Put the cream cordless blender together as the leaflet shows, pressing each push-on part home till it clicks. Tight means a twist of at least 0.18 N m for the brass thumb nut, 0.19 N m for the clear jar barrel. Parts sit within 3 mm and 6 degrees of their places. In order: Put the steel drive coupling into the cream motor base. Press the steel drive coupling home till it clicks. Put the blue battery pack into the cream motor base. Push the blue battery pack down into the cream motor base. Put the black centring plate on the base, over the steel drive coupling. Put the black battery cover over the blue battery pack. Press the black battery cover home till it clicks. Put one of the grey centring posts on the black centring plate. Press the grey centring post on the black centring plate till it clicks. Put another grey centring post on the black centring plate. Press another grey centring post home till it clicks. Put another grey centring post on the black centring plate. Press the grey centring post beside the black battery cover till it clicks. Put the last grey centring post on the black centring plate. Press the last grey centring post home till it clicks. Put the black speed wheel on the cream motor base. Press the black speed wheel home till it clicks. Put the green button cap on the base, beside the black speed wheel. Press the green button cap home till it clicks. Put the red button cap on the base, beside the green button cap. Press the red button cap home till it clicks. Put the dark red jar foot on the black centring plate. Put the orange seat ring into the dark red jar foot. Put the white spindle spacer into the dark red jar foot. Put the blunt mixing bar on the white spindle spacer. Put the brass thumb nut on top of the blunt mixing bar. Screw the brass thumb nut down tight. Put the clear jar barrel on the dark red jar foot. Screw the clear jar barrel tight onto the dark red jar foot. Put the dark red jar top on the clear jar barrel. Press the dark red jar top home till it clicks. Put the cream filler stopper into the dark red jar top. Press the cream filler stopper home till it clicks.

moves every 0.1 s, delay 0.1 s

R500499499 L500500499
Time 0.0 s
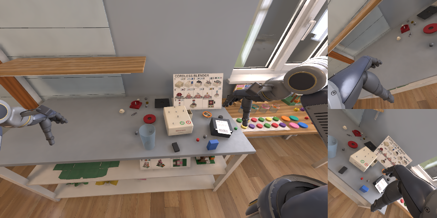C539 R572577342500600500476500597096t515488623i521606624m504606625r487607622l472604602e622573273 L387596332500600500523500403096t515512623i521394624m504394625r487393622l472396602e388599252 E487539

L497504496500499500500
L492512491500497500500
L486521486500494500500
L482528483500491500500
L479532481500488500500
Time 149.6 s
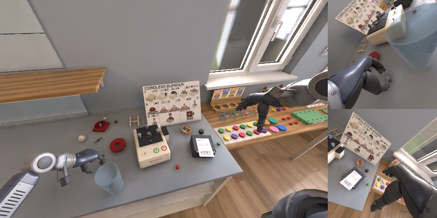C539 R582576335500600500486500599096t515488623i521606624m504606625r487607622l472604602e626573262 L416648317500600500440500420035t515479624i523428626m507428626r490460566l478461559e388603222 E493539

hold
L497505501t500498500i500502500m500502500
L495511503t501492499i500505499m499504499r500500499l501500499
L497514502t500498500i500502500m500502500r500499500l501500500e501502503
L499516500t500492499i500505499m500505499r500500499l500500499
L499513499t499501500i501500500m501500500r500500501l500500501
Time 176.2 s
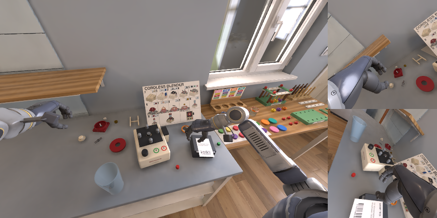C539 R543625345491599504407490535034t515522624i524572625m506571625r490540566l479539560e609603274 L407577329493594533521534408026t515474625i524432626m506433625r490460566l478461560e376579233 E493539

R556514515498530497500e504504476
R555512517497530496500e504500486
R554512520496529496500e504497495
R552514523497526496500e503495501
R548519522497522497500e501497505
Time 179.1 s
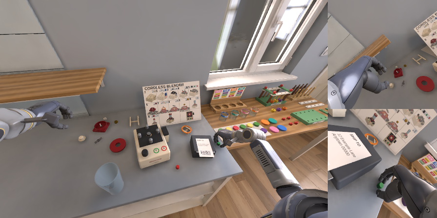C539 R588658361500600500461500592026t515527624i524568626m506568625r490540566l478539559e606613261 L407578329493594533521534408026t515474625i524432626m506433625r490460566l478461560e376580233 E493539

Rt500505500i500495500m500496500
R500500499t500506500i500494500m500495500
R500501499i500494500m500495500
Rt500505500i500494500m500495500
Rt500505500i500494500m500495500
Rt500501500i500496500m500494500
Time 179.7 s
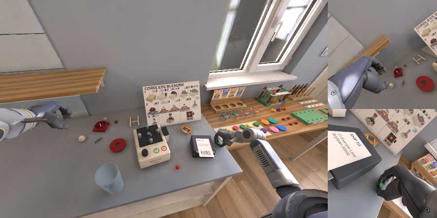C539 R588658361500600500461500592016t515531625i524562626m506562626r490540566l478539559e606613261 L407578329493594534521534408026t515474625i524432626m506433625r490460566l478461560e376580234 E493539

Rt500505498i499497499m500498499
Rt501511497i499495498m500497498r500500498l501500498
Rt501518494i498493497m499495496r500500497
Rt502518494i498492497m499493497l501500497
Rt502518494r500500497
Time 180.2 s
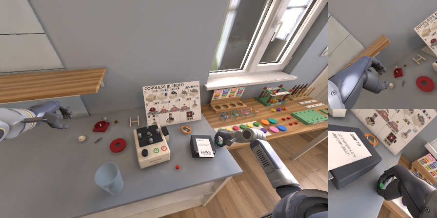C539 R588658361500600500461500592012t515533624i524559626m506560625r490540564l479539558e606613261 L407578329493594533521534408026t515474625i524432626m506433625r490460566l478461560e376580234 E493539

Rt502516495i499491497r500500497l501500497
Rm500492497r500500497
Rt501516495r500500497l500500498
Rr500500497l500500498
R500498499
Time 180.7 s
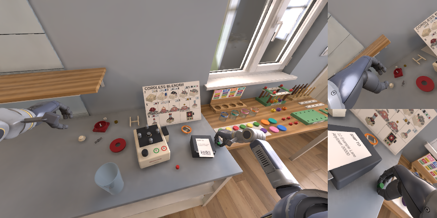C539 R588658361500600500461500592011t515533624i525559625m506560625r490540560l479539554e606613261 L407578329493594533521534408026t515474625i524432626m506433625r490460566l478461560e376580233 E493539

R499487499m500493497r500501498l500501498
R498474498e509490502
R491463495499500499500e512486504
R483456492498500499500r499501499l500501499e512485506
R475456491497500499500e510485511
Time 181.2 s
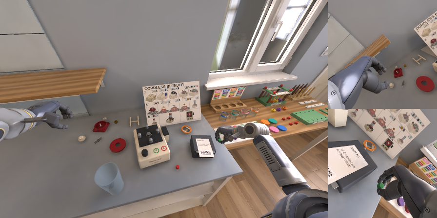C539 R585646360501600499461501592011t515533624i525559625m506560625r491541557l479540552e609609262 L407578329493594533521534408026t515474625i524432626m506433625r490460566l478461560e376580233 E493539

R468460490496500499500e508484516
R461467491495500498500t502516495r500502499l500501499e506484522
R457473491495500498500e502485527
R454479492495500499500e497488530
R451485492496500499500e493489532
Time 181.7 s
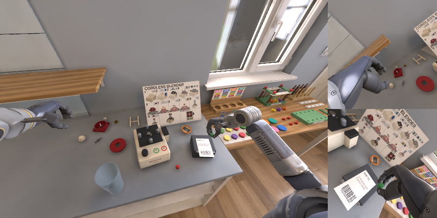C539 R565627355504600491462510592011t515533624i525559625m506560625r490543556l478542551e612601272 L407578329493594533521534408026t515474625i524432626m506433625r490460566l478461560e376580233 E493539

R450490491497500499500e489492532
R450493490e486495531
R450496490e483498529
R449498489501500501500e479500528
R449499488502500502500e478502525
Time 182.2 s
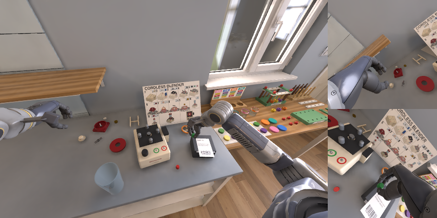C539 R537622349505599488462513592011t515533624i525559625m506560625r490543556l478542550e606597288 L407577329493594533521534408026t515474625i524432626m506433625r490460566l478461560e376579233 E493539

R450501486504500502500e477503523
R451502486505500502500e476504521
R451503486505500502500
R451504485505499502500
R452505485504499502500
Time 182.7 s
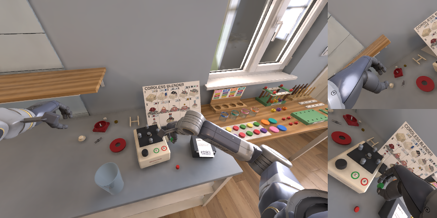C539 R509624342502600496461505592011t515533624i525559625m506560625r490543556l478542550e592598301 L407577329493594533521534408026t515474625i524432626m506433625r490460566l478461560e376579233 E493539

R459506487503500502500e470502516
R469508490e476501512
R481510493501500501500
R491511496
R498506498
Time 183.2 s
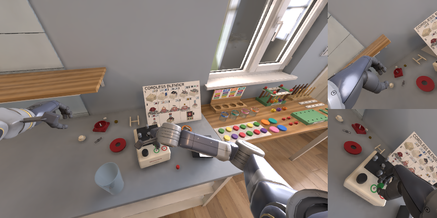C539 R491628337500600499461501592011t515533624i525559625m506560625r490543556l478542550e577600308 L407577329493594533521534408026t515474625i524432626m506433625r490460566l478461560e376579233 E493539

hold
hold
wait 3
R502500499
hold
hold
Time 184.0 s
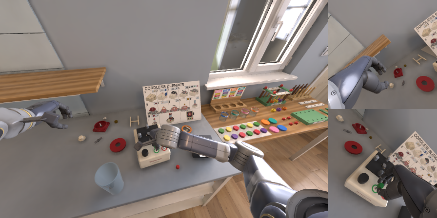C539 R491629336500600499461500592011t515533624i525559625m506560625r490543556l478542550e577601308 L407577329493594533521534408026t515474625i524432626m506433625r490460566l478461560e376579233 E493539

Rt503516495i497490497
hold
R501502499501500500500
R502507497502500500500
R503510496
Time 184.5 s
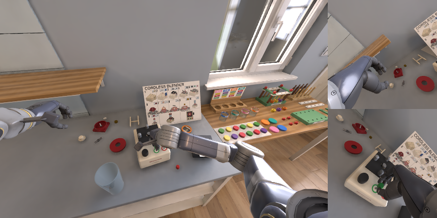C539 R491630337500600500461500592011t516533624i524559626m506560625r490543556l478542550e577602308 L407577329493594533521534408026t515474625i524432626m506433625r490460566l478461560e376579233 E493539

R502509498
R501507499t501512497i499493497m500495498
R501505499t500512497
R501505499t500513496i498492497
Rt500512496i498493498m500496498
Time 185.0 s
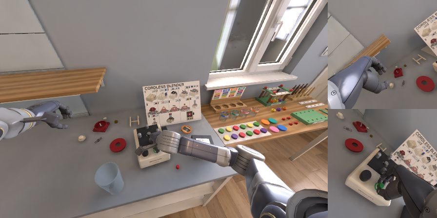C539 R491634336500600501461499592012t516533625i524559625m506559625r490543556l478542550e578604305 L407577329493594534521534408026t515474625i524432626m506433625r490460566l478461560e376579234 E493539

hold
hold
R502500500t500506499i499496499m500497499
Rt500500501i500499500m500499500
R502499500t500498500i500501500m500501500
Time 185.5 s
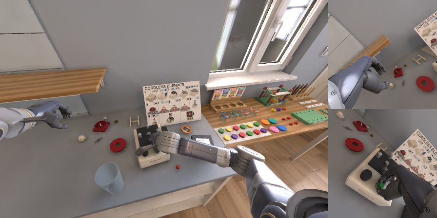C539 R491635336500600501461499592012t516533624i524559626m506560625r490543556l478542550e578604305 L407577329493594534521534408026t515474625i524432626m506433625r490460566l478461560e376579233 E493539

R502497499t500498500i500503500m500503500
R501494499t500497499i500504499m500504499
R501490499t499495499i500507499m500506500r500499502l500499501
R501489500500503500500r500497503l501498505e496492507
R501490501500507500500t499498500i500503500r500498506l500499504
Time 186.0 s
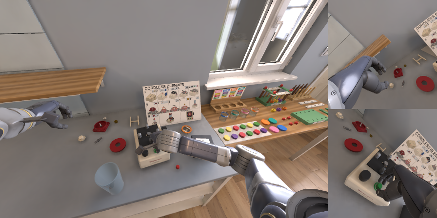C539 R491633336500600501461499592021t516528624i524564625m506564625r490543556l478542551e578604306 L407577329493594533521534408026t515474625i524432626m506433625r490460566l478461560e376579233 E493539

R501494503500510500500r500499504l501498504
R502498504500512500500l500499504
R502499504500512500500r500501504l501499504
R502500504500512500500
R502500504500512500500r500500502
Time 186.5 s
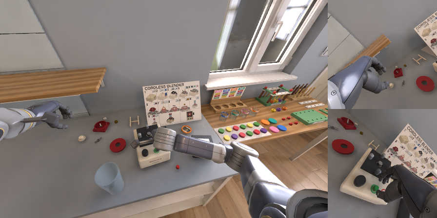C539 R492630338500600501479499598026t515526624i524567625m506567625r490541562l478539558e573603308 L407577329493594533521534408026t515474625i524432626m506433625r490460566l478461560e376579233 E493539

R502499503500511500500r500500502l500500501
R502499503500511500500r500499501
R502500504500512500500
R502500504500512500500
R502500503500511500500e492498503
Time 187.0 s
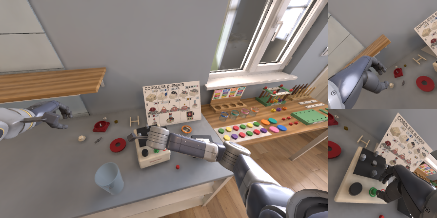C539 R492630341500600501502499600026t515526624i524567625m506567625r490540566l479539559e567603310 L407577329493594533521534408026t515474625i524432626m506433625r490460566l478461560e376579233 E493539

R502504502500507500500
R502507500
R502509499
R502513499
R503516499
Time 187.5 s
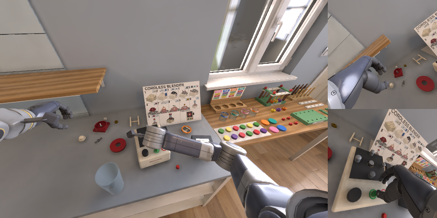C539 R493632342500600501513499599025t515527624i524567625m506567625r490540566l479539559e564604310 L407578329493594534521534409026t515474625i524432626m506433625r490460566l478461560e376580234 E493539

R503519499
hold
Rt500498502
Rt500497502
Rt500496502
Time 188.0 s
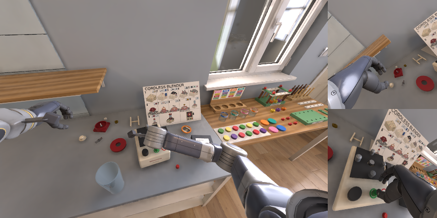C539 R493632343499600500513500599024t515528623i524567625m506567625r490540566l479539559e565605311 L407578329493594534521535409026t515474625i524432626m506433625r490460566l478461560e376580235 E493539

R502517500
R502509500t499495502
R501500499501499498500
R500490499502495499500t499495502e502492505
R500480499502489499500t499496502
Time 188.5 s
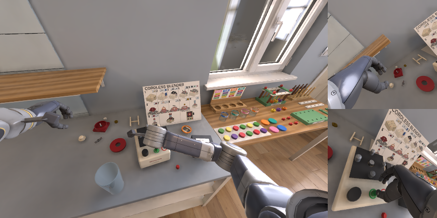C539 R493631342500600499511501599027t515525625i524567625m506567625r490540566l479539559e565604309 L407578329493594533521534408026t515474625i524432626m506433625r490460566l478461560e376580233 E493539

R500476501503480499500t500501500
R498479501503473500500t500503499
R500486489500474500500
R503493477498479500500e520498495
R502495479499487500500
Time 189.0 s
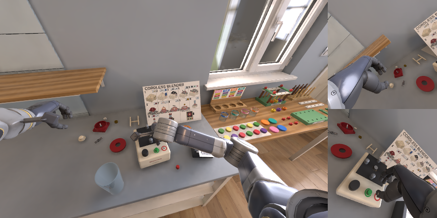C539 R492621339500600501471499596026t515526625i524567625m506567625r490540566l479539559e572599311 L407577329493594534521534408026t515474625i524432626m506433625r490460566l478461560e376579233 E493539

R499494486500495500500
R498495492
hold
R501500499
hold
hold
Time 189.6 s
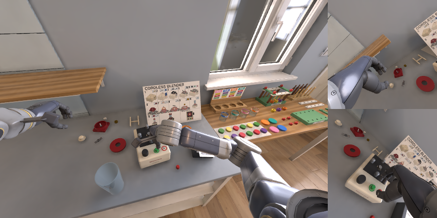C539 R492619334500600501464499593026t515526625i524567625m506567625r490540566l479539560e574598311 L407577329493594533521534408026t515474625i524432626m506433625r490460566l478461560e376579233 E493539

hold
B500500497
B500501487
B499502472
B498503458
B497503447
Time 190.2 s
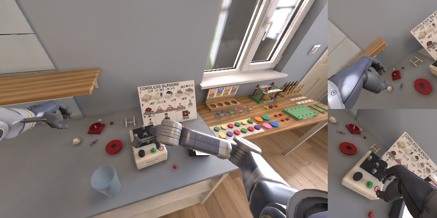C539 R492620334500600501464499593026t515526625i524567625m506567625r490540566l479539560e573598312 L407578329493594534521534408026t515474625i524432626m506433625r490460566l478461560e376580231 E493539

B497504438
B497505432
B498505430
B498505430
B497504433
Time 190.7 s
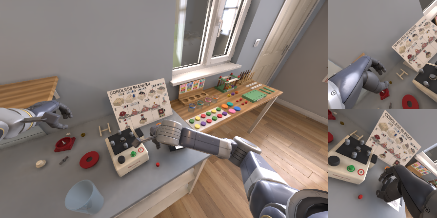C539 R492620334500600501464499593026t515526625i524567625m506567625r490540566l479539559e572598313 L407577329493594534521534408026t515474625i524432626m506433625r490460566l478461560e376579230 E493539

B497504439
B498503449
B498503461
B499502474
B500501488
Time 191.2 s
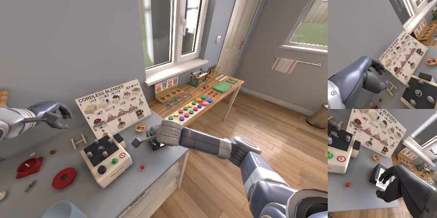C539 R492620334500600501464499593026t515526625i524567625m506567625r490540566l479539559e573598311 L407577329493594533521534408026t515474625i524432626m506433625r490460566l478461560e376579232 E493539

hold
hold
hold
hold
R494508495t500495500i500505500m500505500
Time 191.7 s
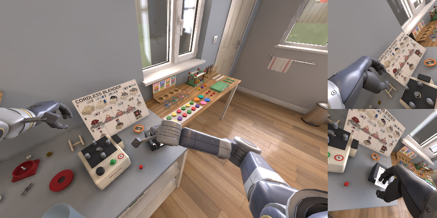C539 R492620334500600501464499593026t515526625i524567625m506567625r490540566l479539559e574598311 L407577329493594533521534408026t515474625i524432626m506433625r490460566l478461560e376579233 E493539

R486518492500499500500
R479527488
R474533485500499500500i500501500
R471536484500498501500e480512497
R472535485500498501500
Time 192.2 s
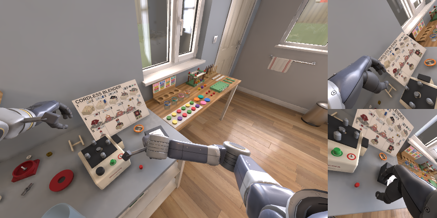C539 R481633328501600501462500593035t515522625i524572625m506572625r490540566l479539560e568604309 L407577329493594533521534408026t515474625i524432626m506433625r490460566l478461560e376579233 E493539

R478531488
R484526490
R492520494
R498515497500499500500
R501508499
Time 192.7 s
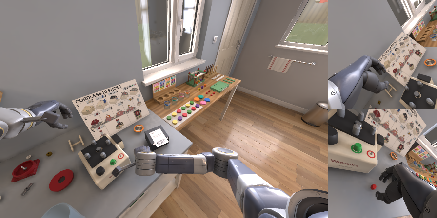C539 R472648323500600500461500592036t515522625i524572625m506572625r490540566l479539560e560609306 L407577329493594533521534408026t515474625i524432626m506433625r490460566l478461560e376579234 E493539

hold
hold
hold
R499504499500500501500t500503500m500499500
R497510499t501507499i500498500m500497499l500500499e498500499
R498514499t500503500i500497500m500497500l501500500
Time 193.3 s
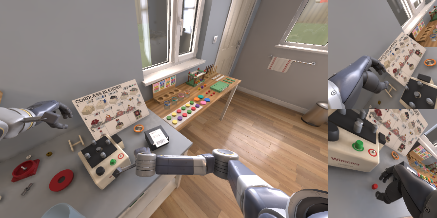C539 R471650323500600500460500592035t515522625i524572625m506572625r490540566l479539560e560610305 L407577329493594533521534408026t515474625i524432626m506433625r490460566l478461560e376579233 E493539

R499515499t500504499i500499500m500498500
R500512499t500509498i499496499m500496499r500500498l500500499
R501508499t500502500i500499500m500499500r500500501l500500501
Rt500506499i500497500m500497499r500500499l500500499
Rt500494501i501500501m500501501r500500501l500500501
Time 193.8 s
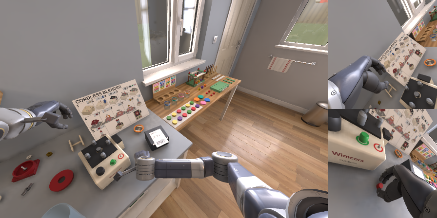C539 R470657323500600500460500592021t515531623i523568625m506567624r490540565l479539559e560612304 L407578329493594533521534408026t515474625i524432626m506433625r490460566l478461560e376580233 E493539

hold
Ri500501500
Rt500503501i500495500m500496500
R501500500t500504500m500495500
R501501500t500505500i500495500m500495500
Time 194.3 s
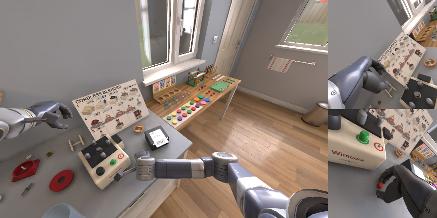C539 R470658323500600500460500592026t515527624i524567625m506567625r490540566l478539560e560612304 L407578329493594533521534408026t515474625i524432626m506433625r490460566l478461560e376580233 E493539

Rt500505500i500494500m500495500
Ri500494500m500495500
Rt500499500i500496500m500495500
Rt500504499m500499499
Rt501511497i499496498m500497498r500500499l500500498
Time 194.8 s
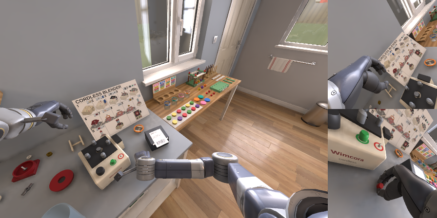C539 R470658323500600500460500592015t515531625i524560626m506560626r490540566l478539560e560612304 L407578329493594534521534408026t515474625i524432626m506433625r490460566l478461560e376580233 E493539

Rt502518494i498494497m500495497r500500497l501500497
Rt502518494i498492497m500493497
Rt502516495i498491497r500500497l501501497
Rr500500497
Ri498490497l500500498
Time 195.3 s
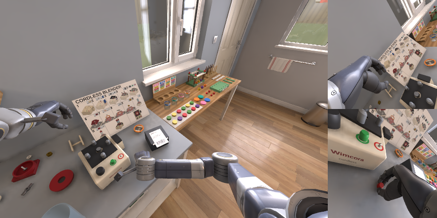C539 R470658323500600500460500592012t515533624i524561626m507560625r490540563l479539556e560612304 L407578329493594533521534408026t515474625i524432626m506433625r490460566l478461560e376580233 E493539

Rr500500497l500500498
hold
R501497499m499493497r500501497l500501498
R501488499
R500476498502501501500
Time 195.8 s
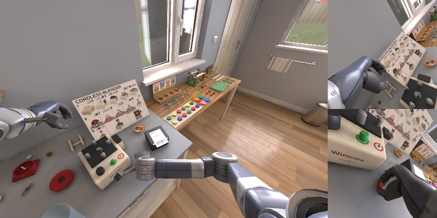C539 R470657323500600500460500592012t515533624i524560626m506560625r491540558l479540553e560612304 L407578329493594533521534408026t515474625i524432626m506433625r490460566l478461560e376580233 E493539

R496466497507501503500r499501499l500501498e495491509
R491459498512500505500e491488511
R487456502511499504500e486487512
R484458507506500503500r500501499e480484514
R475466509498500499500e468479515
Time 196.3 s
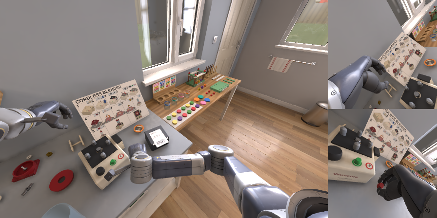C539 R465636324493599515461484591012t515533624i524560626m506560625r490541557l478541551e556607308 L407578329493594534521534408026t515474625i524432626m506433625r490460566l478461560e376580233 E493539

R466475509490500496500e457476513
R464484505489500496500e458478508
R470491503492500497500
R482501501496500498500
R493508500
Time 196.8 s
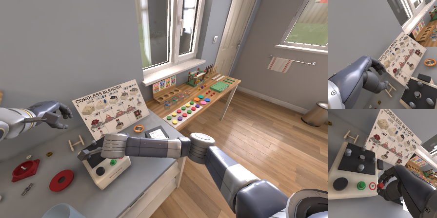C539 R448627327500600501461499592012t515533624i524560626m506560625r490542556l478541551e536596313 L408578329493594533521534408026t515474625i524432626m506433625r490460566l478461560e377579233 E493539

R500506499500500501500
R502502499
hold
hold
R499505499
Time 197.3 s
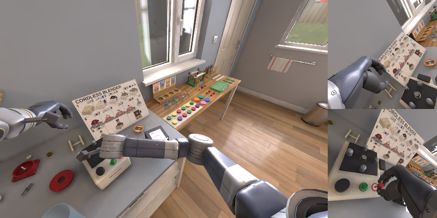C539 R447629327499600500461500592012t515533624i524560626m506560625r490542556l478541551e534596313 L408578329493594533521534408026t515474625i524432626m506433625r490460566l478461560e376579233 E493539

R499510499501500499500
R500510499
R500508499
R501507499
R502505499
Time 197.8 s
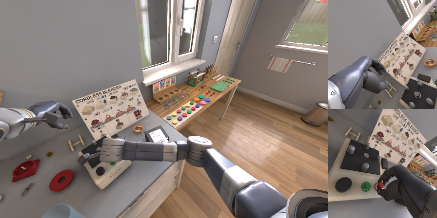C539 R446634327500600501461499592012t515533624i524560626m506560625r490542556l478541551e534598312 L408578329493594533521534408026t515474625i524432626m506433625r490460566l478461560e377579233 E493539

hold
R501500500
hold
hold
R501500499t501511497i499493498m500495498r500501500
